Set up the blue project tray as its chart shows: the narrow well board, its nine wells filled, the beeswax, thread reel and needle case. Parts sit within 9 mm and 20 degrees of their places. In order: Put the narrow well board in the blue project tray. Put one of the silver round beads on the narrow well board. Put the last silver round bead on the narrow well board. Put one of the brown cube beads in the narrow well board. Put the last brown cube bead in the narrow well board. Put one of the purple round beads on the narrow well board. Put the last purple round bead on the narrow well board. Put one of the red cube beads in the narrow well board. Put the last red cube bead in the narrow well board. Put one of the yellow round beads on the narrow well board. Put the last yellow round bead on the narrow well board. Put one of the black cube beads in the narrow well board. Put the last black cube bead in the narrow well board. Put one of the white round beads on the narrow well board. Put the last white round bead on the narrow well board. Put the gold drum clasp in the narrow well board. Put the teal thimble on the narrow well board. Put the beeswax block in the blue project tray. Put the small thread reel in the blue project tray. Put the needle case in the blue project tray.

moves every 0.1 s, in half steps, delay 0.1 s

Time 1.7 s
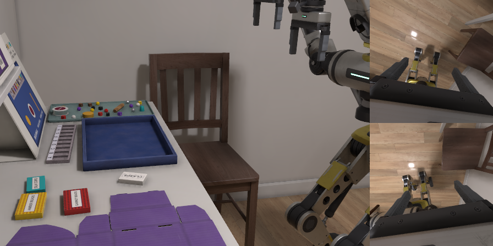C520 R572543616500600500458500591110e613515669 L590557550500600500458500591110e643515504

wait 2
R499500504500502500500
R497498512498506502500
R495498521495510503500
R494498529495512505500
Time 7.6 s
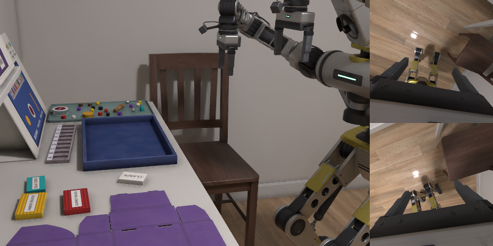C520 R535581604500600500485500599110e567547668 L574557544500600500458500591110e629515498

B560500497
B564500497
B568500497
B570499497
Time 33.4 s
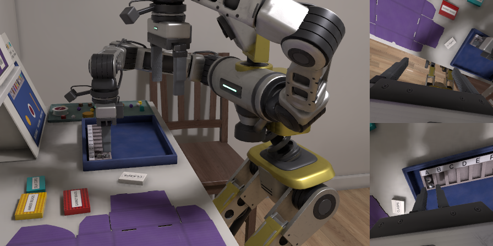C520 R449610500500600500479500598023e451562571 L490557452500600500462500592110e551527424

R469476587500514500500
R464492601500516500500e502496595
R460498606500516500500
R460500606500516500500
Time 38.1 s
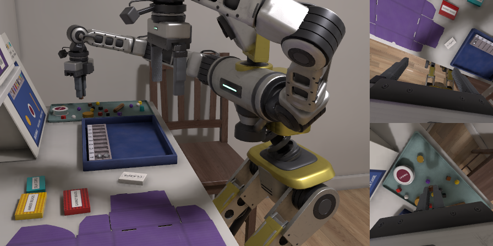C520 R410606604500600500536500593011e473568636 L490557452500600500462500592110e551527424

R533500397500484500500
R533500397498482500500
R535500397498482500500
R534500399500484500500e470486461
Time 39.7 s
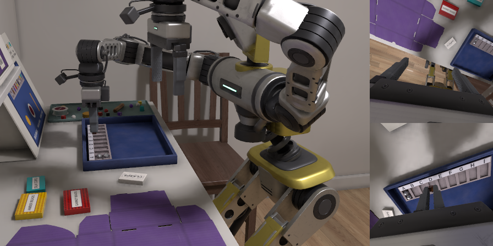C520 R439606516500600500487500599011e451561589 L490557452500600500462500592110e551527424

R523522433500486502500
R512528464500490502500
R505528489
R500518500498498500500
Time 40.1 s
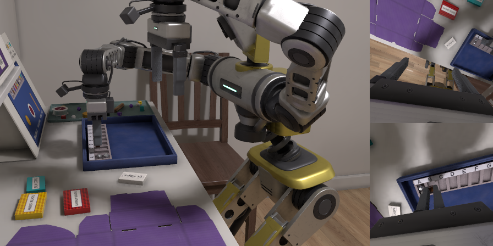C520 R443611505499600501478499598011e451562576 L490557452500600500462500592110e551527424

R500508502
hold
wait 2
R498508500
R498516502
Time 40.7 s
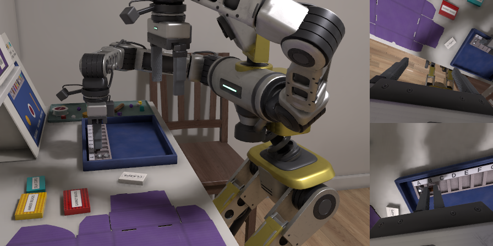C520 R443613505500600500478500598011e451564576 L490557452500600500462500592110e551527424

R500516502
R500510500500500500510
R500506500500500500506
Re500494498
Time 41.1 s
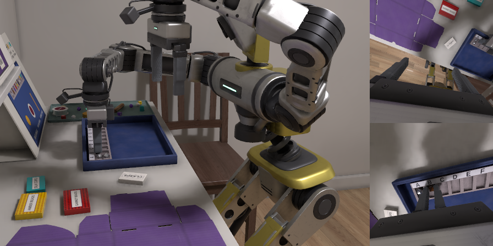C520 R442615505500600500478500598021e450565577 L490557452500600500462500592110e551527424

hold
hold
hold
hold
hold
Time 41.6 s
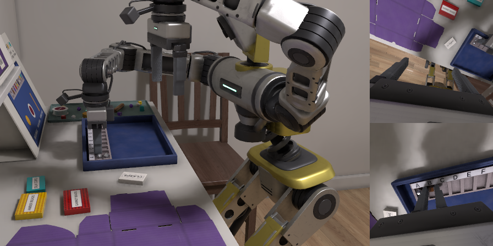C520 R442616505500600500478500598017e450564577 L490557452500600500462500592110e551527424

R500478500
R499458506500502500503
R493452533500510500500
R484464564500518498500
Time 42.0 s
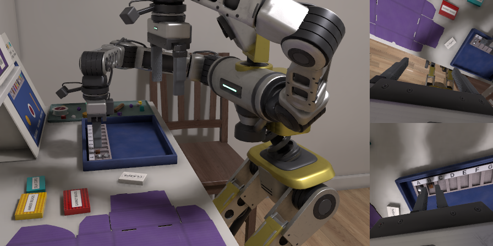C520 R442610506500600500479500598020e451562577 L490557452500600500461500592110e551527424

R477478587500524500500
R475492597500526500500
R476498601500526500500
R476500601502526498500
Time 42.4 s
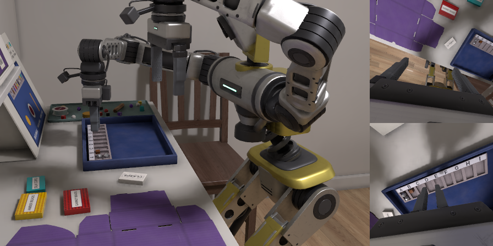C520 R437606525500600499497501600020e452561593 L490557452500600500462500592110e551527424

R476500601502526498500
R474500601500526500500e528504578
R474500601500528500500e534506579
R476500601500528500500e536508571
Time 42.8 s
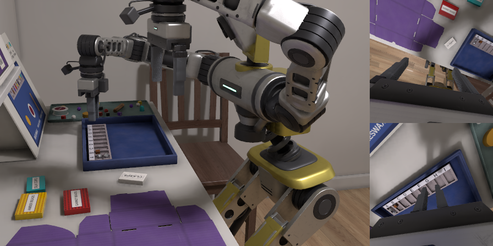C520 R432606546500600499516501599020e457563611 L490557452500600500461500592110e551528424

R476500601502526500500e537510565
R474500601502526500500e538508560
R474500601500526500500
R474500601500526500500
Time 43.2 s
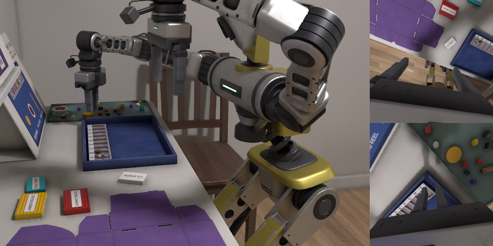C520 R427606568500600500536500593020e465565626 L490557452500600500462500592110e551528424

R474500601500526500500
R474500599502528500500
R476500601502528498500
R476500601500526500500
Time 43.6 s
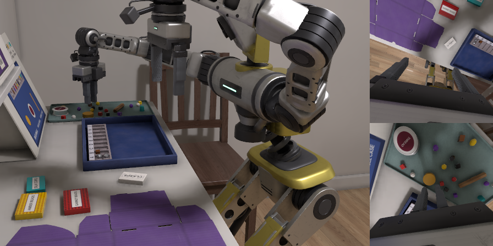C520 R421606589500600500554500584020e473568636 L490557452500600500462500592110e551527424

R474502601500526500500
R474502599502526500500
R479506587502524500500
R482512572500522500500
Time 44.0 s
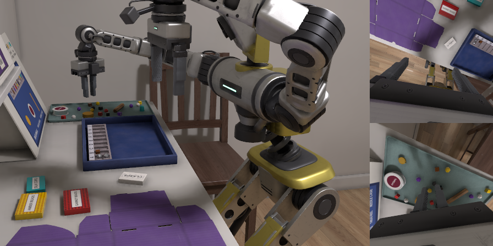C520 R416606611500600500569500573020e478570641 L490557452500600500462500592110e551527424

R488518545500514500500
R494520517502506500500
R499516504
R500510500
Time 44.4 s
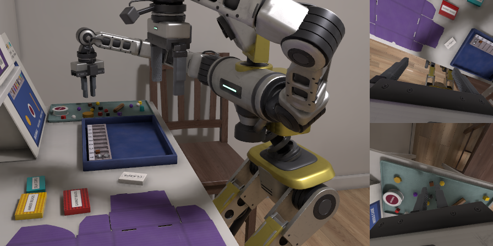C520 R414610619500600500575500566020e480571642 L490557452500600500462500592110e551527424

hold
hold
hold
R500516500
R500530500
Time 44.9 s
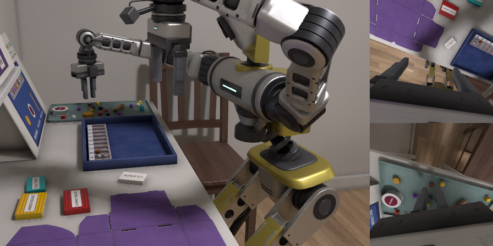C520 R414611619500600500575500566020e480571642 L490557452500600500462500592110e551527424

R500530500500502500500
R500522500
R500512500
hold
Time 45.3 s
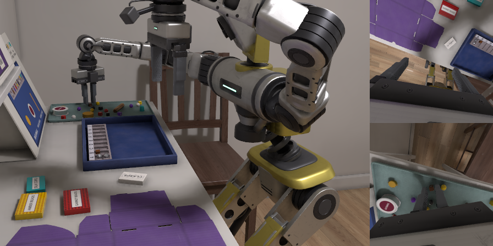C520 R414616619500600500575500566020e481572643 L490557452500600500462500592110e551527424

hold
R500500500500500500480
hold
hold
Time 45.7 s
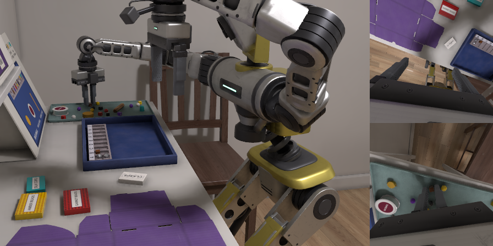C520 R414617619500600500575500566010e481572643 L490557452500600500462500592110e551527424

hold
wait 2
R500478500
R501458494500498500500
R508448471500490500500
